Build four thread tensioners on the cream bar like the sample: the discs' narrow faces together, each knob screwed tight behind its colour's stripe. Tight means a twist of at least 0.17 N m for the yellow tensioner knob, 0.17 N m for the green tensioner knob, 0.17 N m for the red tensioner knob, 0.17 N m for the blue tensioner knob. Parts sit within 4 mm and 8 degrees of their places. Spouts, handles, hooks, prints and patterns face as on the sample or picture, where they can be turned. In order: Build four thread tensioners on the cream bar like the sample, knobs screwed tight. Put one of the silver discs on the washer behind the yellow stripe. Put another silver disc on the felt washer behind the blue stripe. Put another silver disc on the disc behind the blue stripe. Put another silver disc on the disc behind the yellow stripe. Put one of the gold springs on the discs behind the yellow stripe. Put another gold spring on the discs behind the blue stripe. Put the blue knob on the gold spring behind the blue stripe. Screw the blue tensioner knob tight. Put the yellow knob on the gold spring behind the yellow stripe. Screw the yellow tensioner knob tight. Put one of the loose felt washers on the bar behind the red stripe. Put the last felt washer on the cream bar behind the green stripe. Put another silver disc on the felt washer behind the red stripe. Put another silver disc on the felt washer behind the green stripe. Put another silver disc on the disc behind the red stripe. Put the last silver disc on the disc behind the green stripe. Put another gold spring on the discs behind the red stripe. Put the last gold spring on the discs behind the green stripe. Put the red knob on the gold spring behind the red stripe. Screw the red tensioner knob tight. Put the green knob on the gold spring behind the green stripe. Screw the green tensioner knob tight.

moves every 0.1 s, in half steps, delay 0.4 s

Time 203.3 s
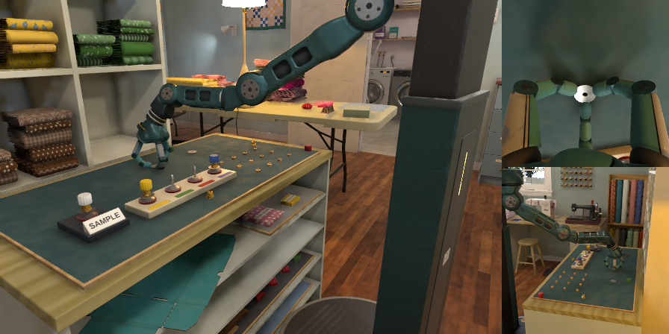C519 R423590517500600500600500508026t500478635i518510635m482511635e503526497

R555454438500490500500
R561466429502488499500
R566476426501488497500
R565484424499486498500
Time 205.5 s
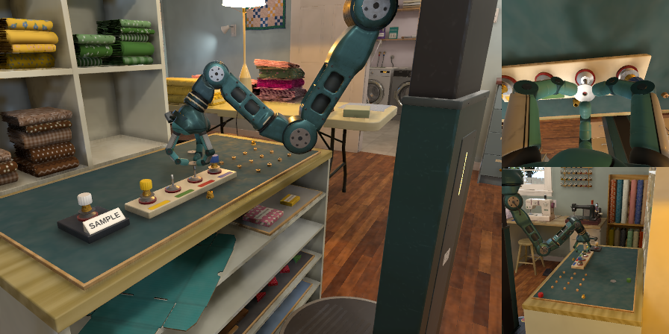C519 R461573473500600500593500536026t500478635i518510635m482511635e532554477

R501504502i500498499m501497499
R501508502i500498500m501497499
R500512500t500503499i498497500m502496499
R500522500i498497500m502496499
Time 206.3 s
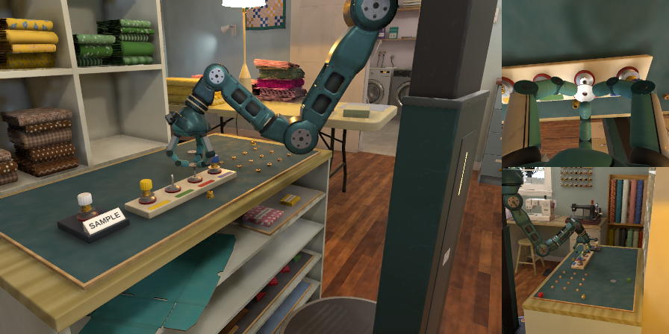C519 R461575473500600500593500536026t500478635i518510635m481511635e533555477

R500508500t500499500i501500500m499500500
Rt500498500i501501500m499501500
Rt500497500i502501500m498501500
Rt500497500i503502500m497502500
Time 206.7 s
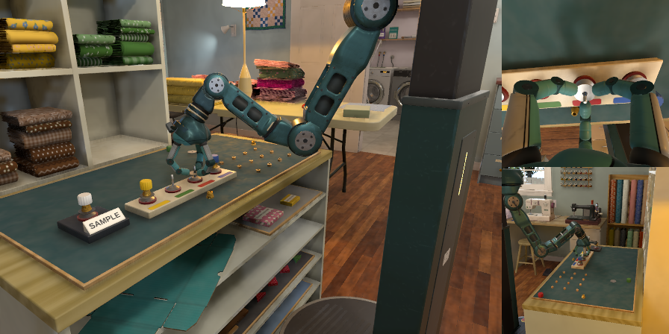C519 R461581473500600500593500536026t500478636i518510636m482511636e535556477

Rt500496500i505503500m496502500
hold
hold
Rm499501500
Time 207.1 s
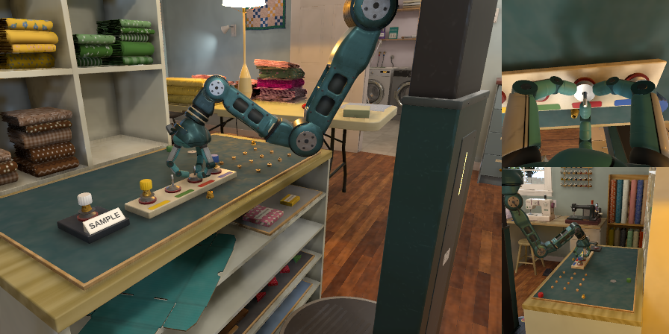C519 R461582473500600500593500536028t500476636i519511636m481511636e536556477

hold
hold
hold
R500486500
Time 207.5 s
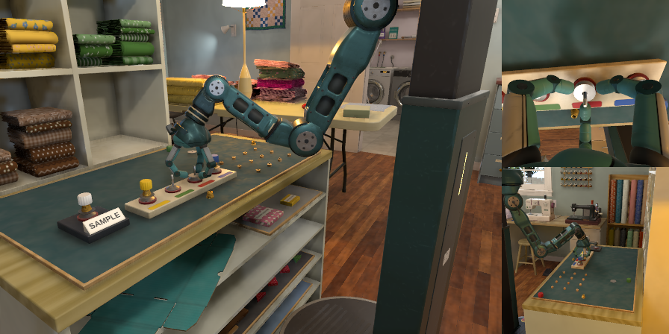C519 R461582473500600500593500536038t500472636i523514636m477513636e536556477

R499472503
R496470517500504500500
R492474536500508500500
R488480563500516500500
R483488585500522500500
R480492599500524500500
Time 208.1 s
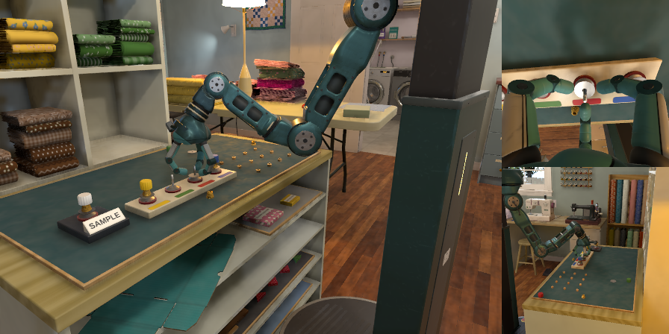C519 R461579473500600500593500536038t500472636i524514636m476514636e534555477

R481494603500524500500
R479496604502524499500
R478498602502522499500
R481500603501522502500
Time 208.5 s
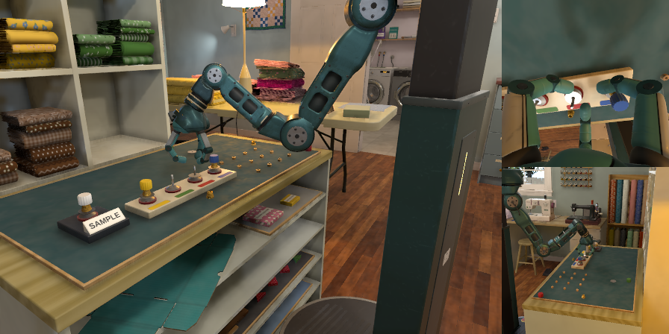C519 R459575486500600500597500525038t500472636i524514636m476514636e531553482

R481500603501522502500
R479502604500520500500
R478504602500520500500
R480508601503518501500
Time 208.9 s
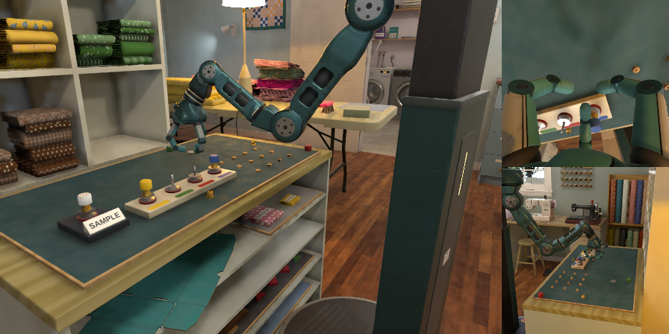C519 R454574508501600500600499508038t500472636i524514636m476514636e526549491

R480512601503516501500
R481520596501516502500
R483528587501514502500
R486540564501510502500
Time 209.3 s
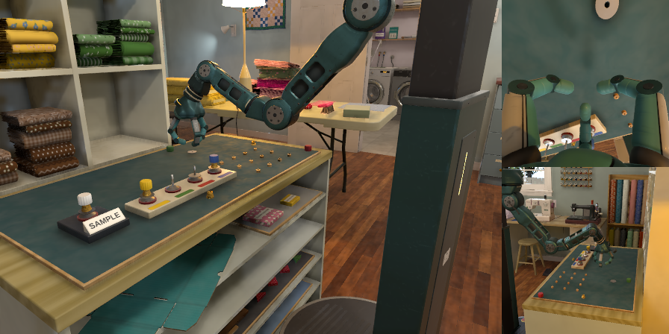C519 R450574531501600499600499491038t500472636i524514636m476514636e521542502

R492546539
R495540515503502501500
R498528504
R499516498
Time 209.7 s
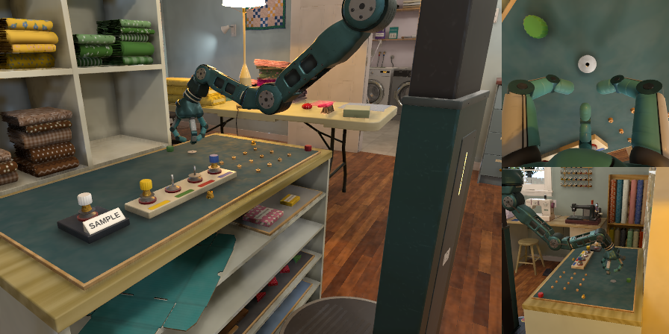C519 R446579552501600499598499480038t500472636i524514636m476514636e517533512

hold
hold
hold
hold
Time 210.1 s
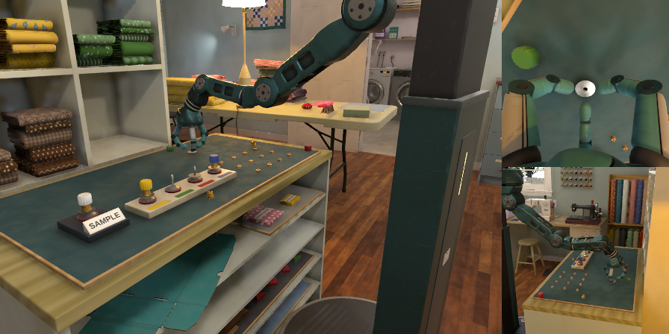C519 R445587558501600500597499477038t500472636i524514636m476514636e515530515

R499510498
R499518498t500503500i498499500m502499500
R500516500t500506500i496498500m504498500
R500510500
Ri496498500m504498500
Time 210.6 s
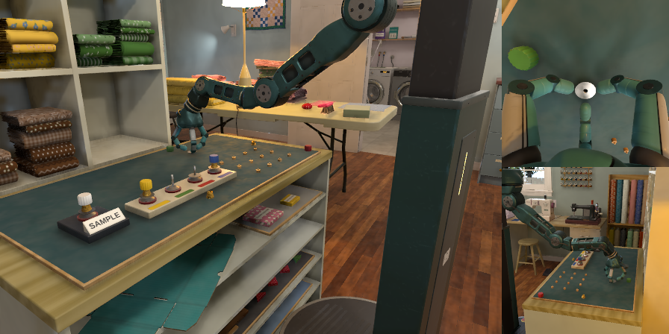C519 R445588558500600500597500477038t500472636i524514636m476514636e516530515

Rt500502500i496498500m504498500
Rt500498500i499500500m501500500
Rt500500499i497498498m502499498
Rt500502498i495497497m505497497
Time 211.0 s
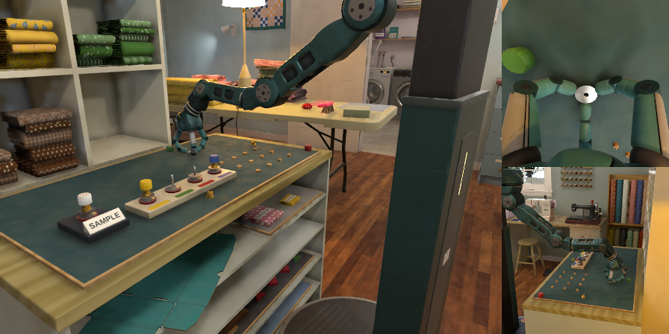C519 R445591558500600500597500477031t500477636i521512636m479512636e515530515

Rt500504498i493496496m507496496
R502502499
R502490499
R502476496t500502499i495497497
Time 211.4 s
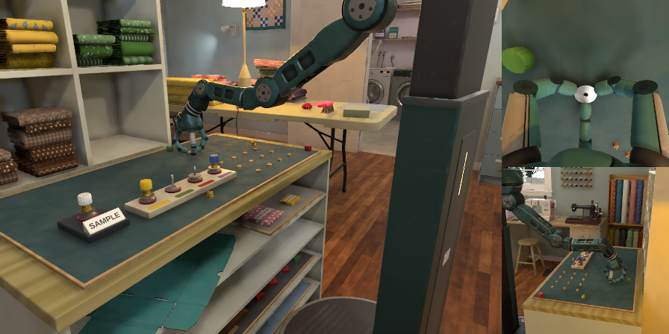C519 R445591558500600500597500477030t500477635i520512636m480512636e515530515

R501458483500496500500t500500501i498499499m502499499
R500446464500494500500
R503446438500490500500t500500499
R504452419500486500500t500500499
R506462406499484498500
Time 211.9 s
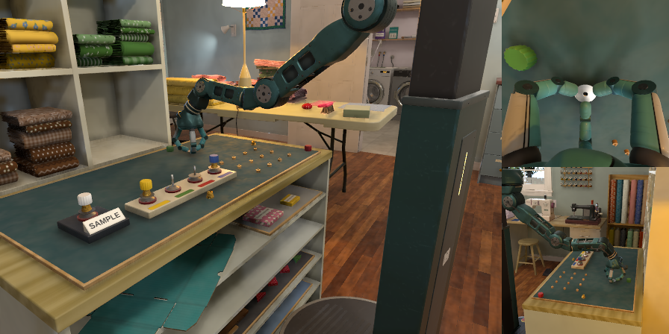C519 R445588557500600500597500477026t500479635i518511635m481511635e516531515

R505472397499482498500
R505480394499480498500
R506482391497480499500
R506486391498478501500
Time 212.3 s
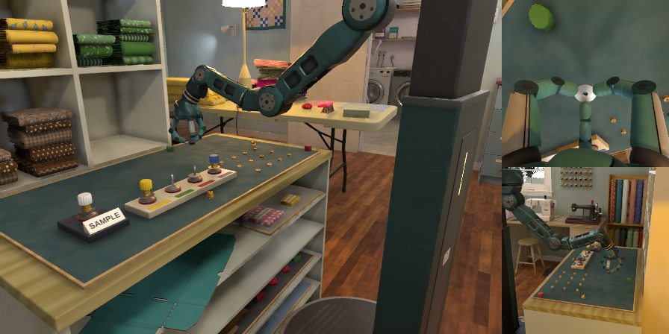C519 R445577545500600501599501485026t500478635i519511635m481511635e517536508

R505490394500478500500
R505492394499476498500
R504494392499476498500
R506496391499476498500
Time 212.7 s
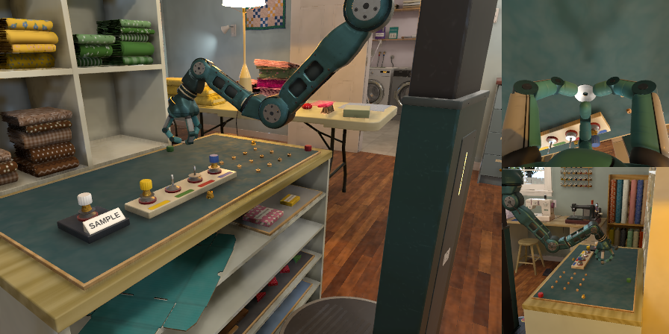C519 R447572522500600500600500499026t500478635i519511635m481511635e519543498

R506496391497476499500
R507498393497476499500
R505500394500474500500
R504502400500476500500
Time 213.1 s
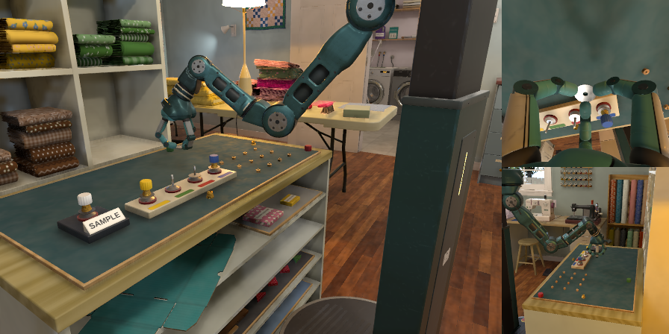C519 R448570498500600501599500517026t500478635i519511635m481511635e520546487

R505502409500478500500
R506506425498482501500
R503510443497486499500
R501516468
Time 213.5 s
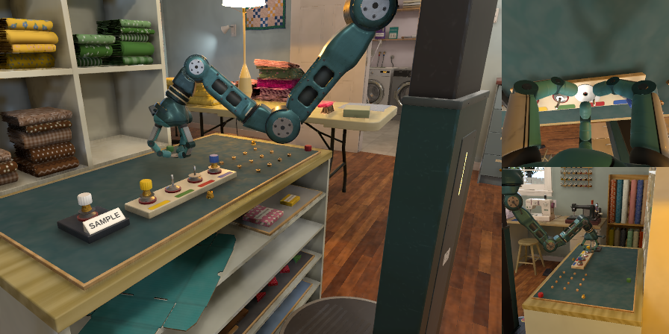C519 R449570474500600501594500535026t500478635i519511635m481511635e521548478

R500518488500498500500
R501512497
hold
hold
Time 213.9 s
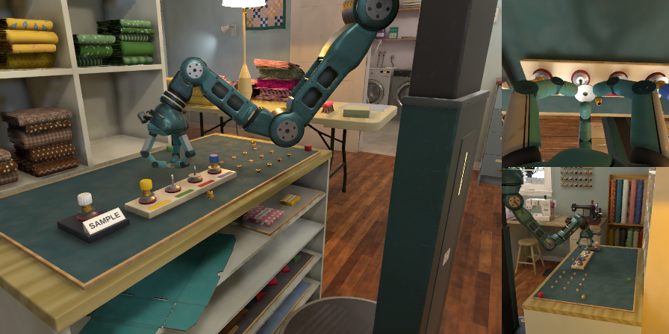C519 R450571459500600500588500547026t500478635i519511635m481511635e521548471

hold
hold
R501504502
R501506502
R500508500
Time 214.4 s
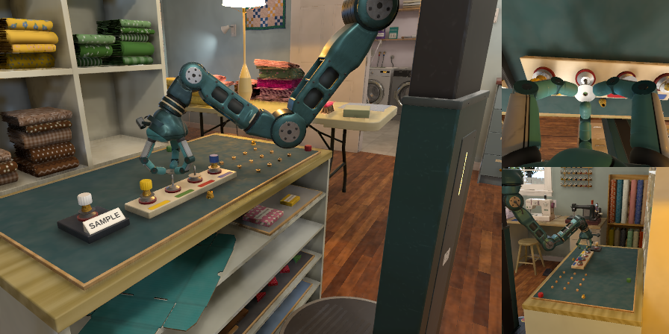C519 R450573455500600500587500549026t500478635i519511635m481511635e522548470

R500512500
R500522500
R500528500
R500528500
R500524500
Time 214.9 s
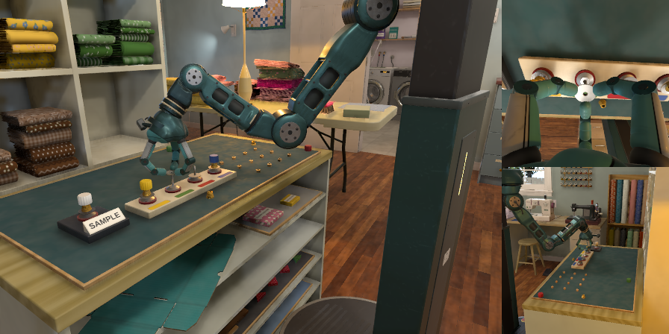C519 R450574456500600500587500549026t500478635i519511635m481511635e523549470

R500514500t500499501i499500500m501500500
R500506500t500496501i503502501m497502501
Rt500494501i505503501m495503501
Rt500495501i505503501m495503501
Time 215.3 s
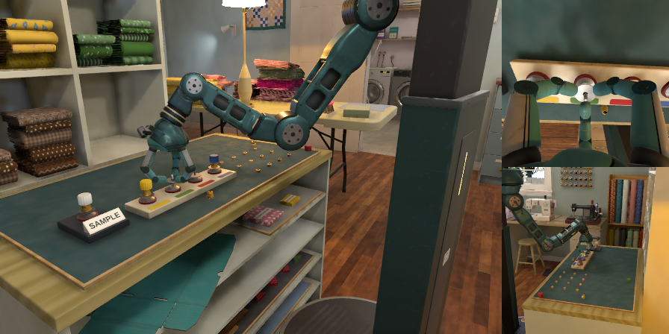C519 R450580456500600500587500549026t500478635i519511635m481511635e525550470

R500500500
hold
R500498500
R500486500
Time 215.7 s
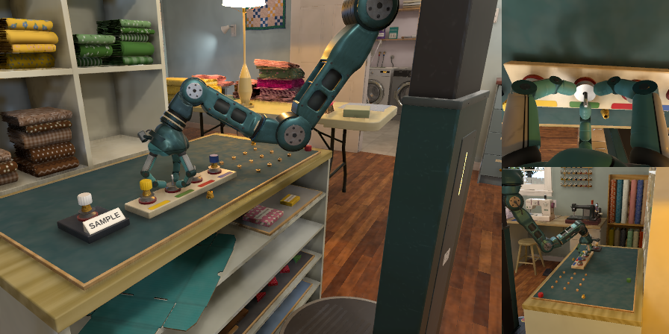C519 R450582456500600500587500549030t500476636i520511636m480511635e526551471

R503472501
R514464500503498505500
R531462499505496511500t500505500i498499500m502499500
R551478498508496516500t500506500i496498500m504498500
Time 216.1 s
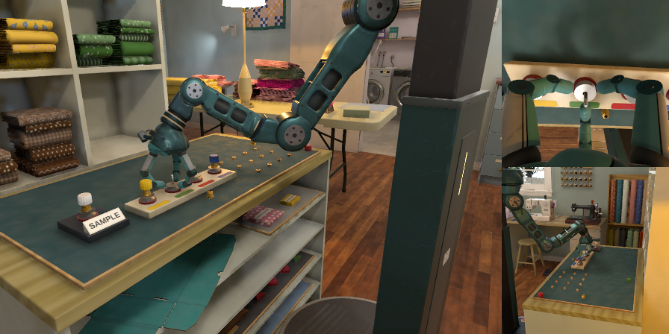C519 R450582456500600500587500549039t500472636i524514636m476514636e526551471

R565496498513496520500
R573510498514496522500t500500499i499499499m501499499
R571520499512498523500t500502499i497498498m503498498
R555530500510498520500t500498500i499500500m501500500
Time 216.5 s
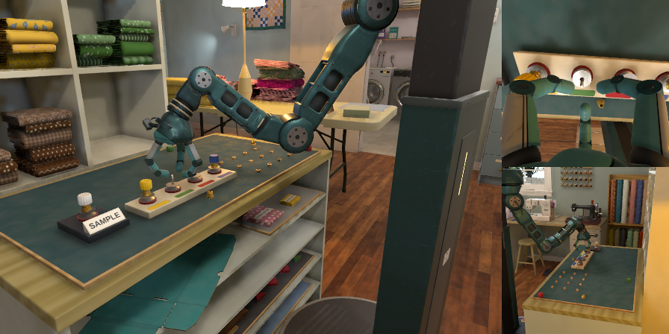C519 R454574456494600503586504550036t500474636i523513636m477513636e527552470

R538536499508498512500t500501499i497498499m503498499
R519534500503498505500t500500501i500500501m500500501
R506526501501500502500t500501500i499499500m501499500
R503516501t500501501i500500501m500500501
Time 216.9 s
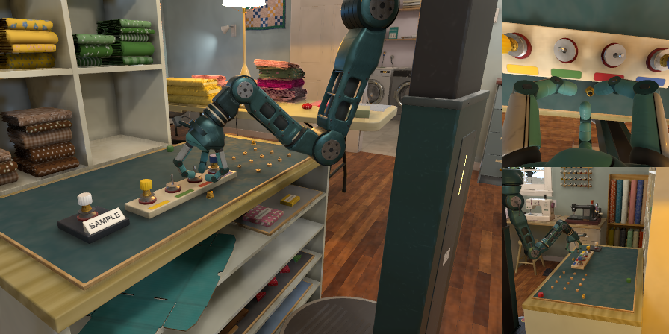C519 R467576455479597511584512553030t500477636i520512636m480512635e547560470

Ri500500501m500500501
hold
hold
hold
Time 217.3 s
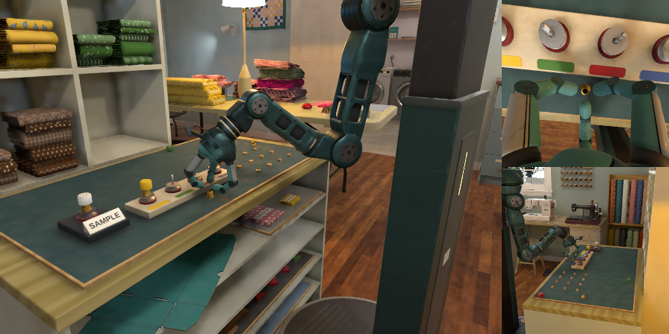C519 R472583456473595514583516554027t500478636i519511636m481511635e559563472

R499510498
R499518498
R500518500
R501516502t500503500i497499500m502499500
R500512500t500505500i496497500m504498500
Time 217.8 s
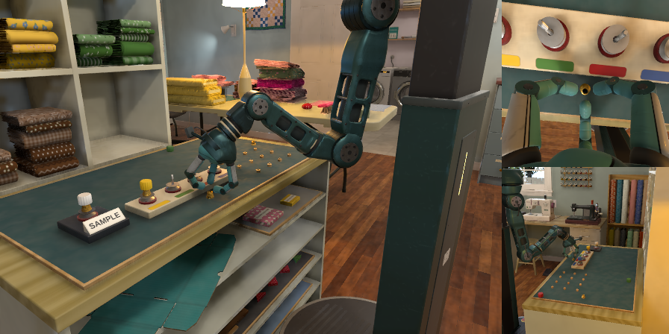C519 R473584455473595514583516554027t500478636i519511637m481511636e559563472

R500506500m504498500
Rt500504500i495497500m504497500
Rt500504500i495497500m504497500
R507500500t500504500m504497500
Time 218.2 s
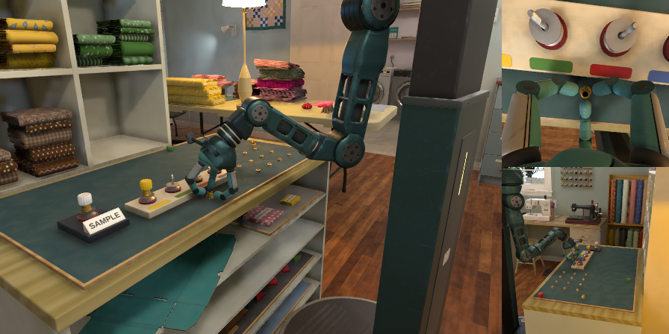C519 R473588455473595514583515554024t500480636i518510637m482510636e561563473

R513498498t500504500m502499500
R516500499t500500499i498499498m502499498
R516504499m501500499
R510502501t500500499i499500500m499500500
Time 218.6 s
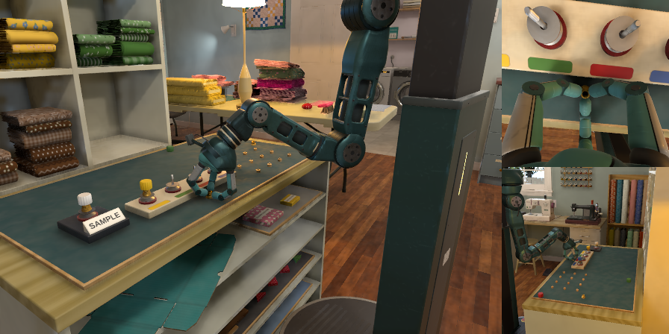C519 R473588455473595514583515554013t500485637i513507637m486508637e561563473

Rt500500501i501501501
Rt500499501i502501501m498501501
Rt500498500i502501500m497501501
Rt500497500i503502500m497502501
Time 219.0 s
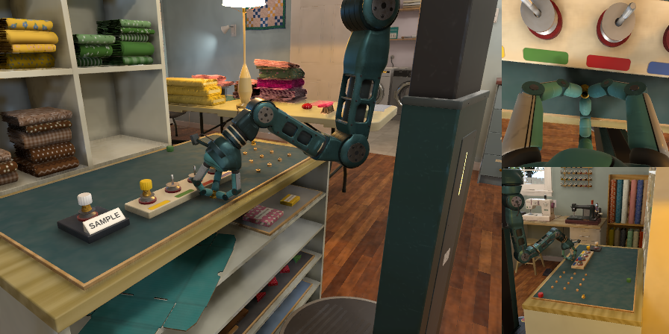C519 R476588455473595514583516554012t500485637i512507636m488507636e564563473

R500500500t500495500i506503500m495503500
Rt500496500
Ri503502499m496502499
Rt500499499
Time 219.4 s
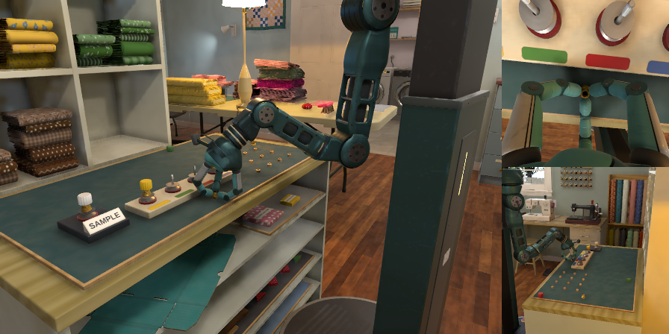C519 R476588455473595514583515554016t500483637i514508637m486508637e564563473

Rm498501500
R500504500495504492500
R500506500490506480500m498501501
R500506500486508475500
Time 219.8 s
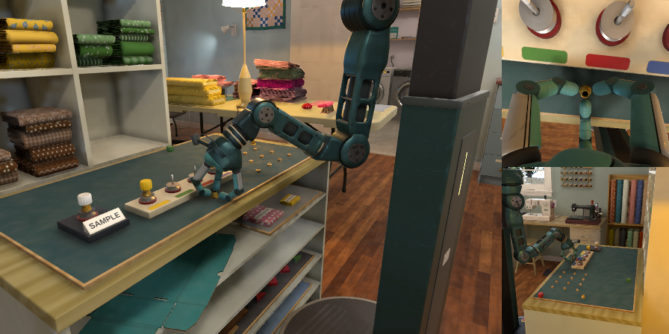C519 R476588455473595514583515554025t500479637i519511637m482510636e564563473

R498506501485508477500m500500501
R500504500485508477500m501499500
R500504500488508477500
hold
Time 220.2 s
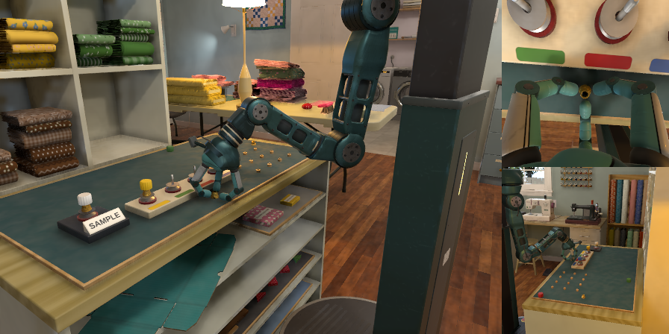C519 R477589455482598510586510551027t500479636i519511636m480511636e561563473

R500500500498502497500
hold
R500500500
hold
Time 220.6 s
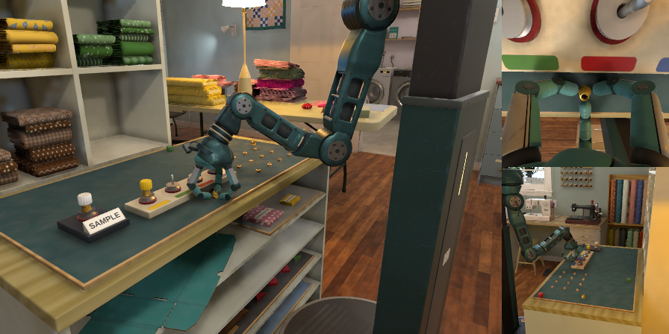C519 R477590455499600501589500545026t500479636i519511636m481511636e552561472

hold
R497502499
R496504501t500502500i498499500m502499500
Rt500505500i496498500m504498500
R498506501
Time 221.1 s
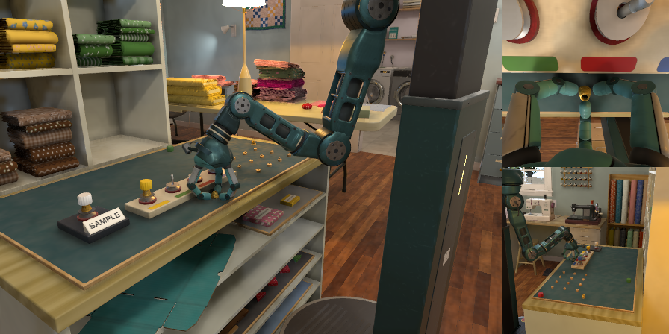C519 R477590455500600500590500544026t500479636i519511636m481511636e552561472

Rt500504500i496498500m504498500
Rt500503500i496498500m504498500
Rt500503501
Rt500499500i500500501m504498500
